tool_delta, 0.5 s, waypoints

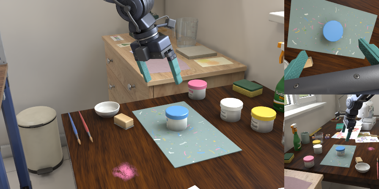R 46 320 836, 30 95 3, 69 -20 -70, 110. Camera 486, -1 40 91, 100 3 0

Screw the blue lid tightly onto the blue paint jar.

done
